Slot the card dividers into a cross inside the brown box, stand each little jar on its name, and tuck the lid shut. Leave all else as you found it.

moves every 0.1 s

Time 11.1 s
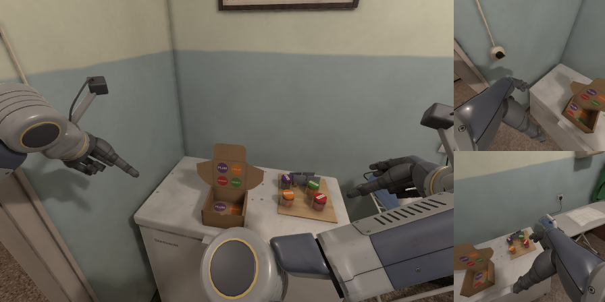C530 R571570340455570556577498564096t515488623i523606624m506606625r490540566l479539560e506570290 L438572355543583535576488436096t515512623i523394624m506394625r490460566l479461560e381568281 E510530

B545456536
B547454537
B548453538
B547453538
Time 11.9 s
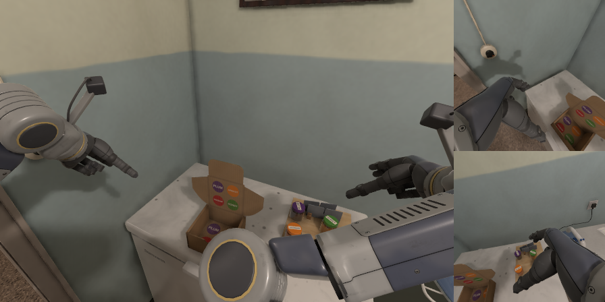C530 R571570340455570556576498564096t515488623i523606624m506606625r490540566l479539560e505570290 L438572355543583535576488436096t515512623i523394624m506394625r490460566l479461560e381568279 E510530

B531468526
B526474522
B521479517
B514486511
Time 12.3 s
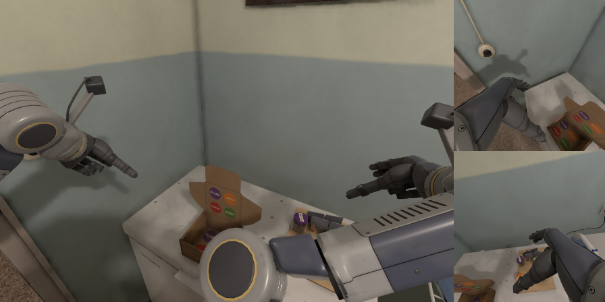C530 R571570339455570556576498564096t515488623i523606624m506606625r490540566l479539560e505570290 L438572354543583535576488436096t515512623i523394624m506394625r490460566l479461560e381568279 E510530

B507493506
hold
hold
hold
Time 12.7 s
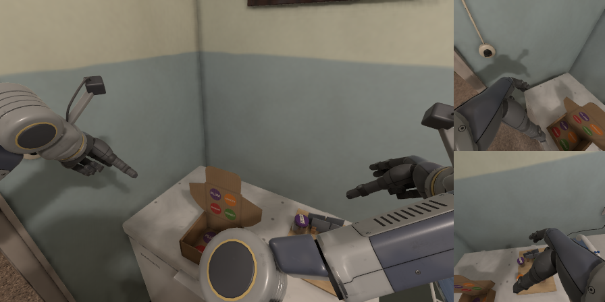C530 R571570340455570556576498564096t515488623i523606624m506606625r490540566l479539560e507570292 L438572354543583536576488436096t515512623i523394624m506394625r490460566l479461560e383568280 E510530

hold
hold
hold
hold
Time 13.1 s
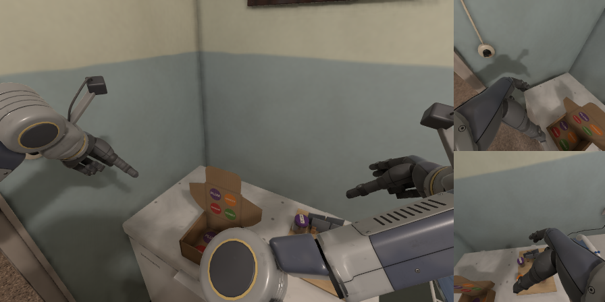C530 R571570340455570556576498564096t515488623i523606624m506606625r490540566l479539560e507570292 L438572355543583535576488436096t515512623i523394624m506394625r490460566l479461560e383568280 E510530

hold
hold
E496508
E485531
